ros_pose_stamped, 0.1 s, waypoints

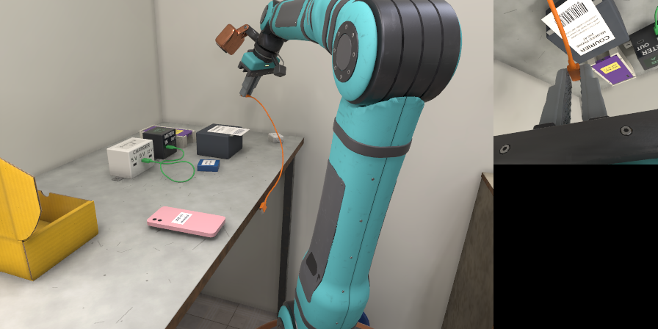R 290 -452 1063, 42 -28 -86, 55 83 0, 11. Base. Camera 110 602 1248, 15 -92 -36, -99 -17 1
pose: {position: {x: 0.2901, y: -0.4523, z: 1.0629}, orientation: {x: 0.278, y: 0.924, z: -0.076, w: 0.252}}
gripper: {position: 0.0114}
base: {forward: 0.0000, left: 0.0000, turn_left: 0.000}

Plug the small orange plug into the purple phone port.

pose: {position: {x: 0.3429, y: -0.4848, z: 1.0494}, orientation: {x: 0.193, y: 0.944, z: -0.052, w: 0.262}}
gripper: {position: 0.0002}
base: {forward: -0.0002, left: 0.0001, turn_left: -0.001}
